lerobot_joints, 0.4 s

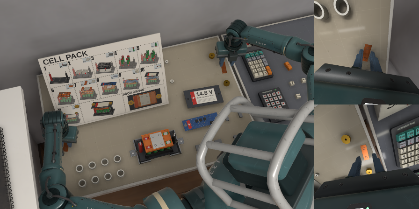R joints 80 41 -104 64 -88 68 45, 552 -326 843, -1 0 -100, -37 -93 0, 33. L joints 62 47 -79 65 75 -74 -13, 532 374 812, 1 2 -100, 53 85 2, 20. Torso joints 435. Base. Camera -48 318 2144, 39 -21 -90, -46 -89 2
{"right_j1.pos": 79.9, "right_j2.pos": 41.3, "right_j3.pos": -104.1, "right_j4.pos": 64.4, "right_j5.pos": -87.9, "right_j6.pos": 68.3, "right_j7.pos": 45.1, "right_grip.pos": 30, "left_j1.pos": 62.3, "left_j2.pos": 46.7, "left_j3.pos": -78.9, "left_j4.pos": 64.9, "left_j5.pos": 75.5, "left_j6.pos": -73.8, "left_j7.pos": -13.2, "left_grip.pos": 18, "t1.pos": 435.2, "forward.pos": 0.0, "left.pos": 0.0, "turn_left.pos": 0.0}

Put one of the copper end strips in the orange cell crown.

{"right_j1.pos": 79.9, "right_j2.pos": 41.2, "right_j3.pos": -104.1, "right_j4.pos": 64.3, "right_j5.pos": -87.9, "right_j6.pos": 68.4, "right_j7.pos": 45.1, "right_grip.pos": 30, "left_j1.pos": 63.7, "left_j2.pos": 42.4, "left_j3.pos": -77.2, "left_j4.pos": 49.0, "left_j5.pos": 77.1, "left_j6.pos": -73.3, "left_j7.pos": -25.2, "left_grip.pos": 18, "t1.pos": 435.0, "forward.pos": -0.2, "left.pos": 0.0, "turn_left.pos": 0.0}
